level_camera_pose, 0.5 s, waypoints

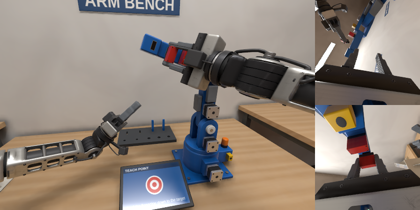R 36 2 395, -68 -18 72, -32 94 -7, 39. L -72 167 454, 73 -62 29, -7 35 93, 51. Base. Head 20 20. Camera 444, 0 34 94, 100 0 0
R509500349432482572468594493039 L482542364573438529493535593051 B500500500 E500500

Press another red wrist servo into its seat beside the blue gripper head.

R509499350433481571466594494028 L482542363 E499500
